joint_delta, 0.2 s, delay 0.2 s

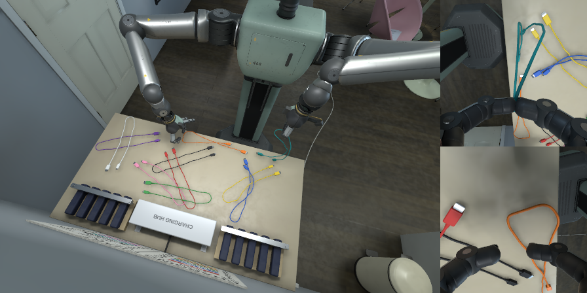R joints 94 76 -116 117 -63 4 -43, 387 -339 58, -5 25 -97, -99 12 8, 25, tips 0 -22 129, 23 101 130, 0 20 131, -23 102 129. L joints 133 40 -114 141 -60 24 5, 342 124 261, -3 -12 -99, 99 -13 -1, 0, tips 0 10 129, 23 -88 140, 0 -5 131, -23 -88 140. Torso joints 770. Base. Camera 858 -48 966, -46 -8 -89, -26 96 5

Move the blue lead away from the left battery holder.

R499500500499501500499500t500500500i500501499m500500500r500501499 L464587425521475415402500t500497498i500500500m500506496r500500500 B500500500
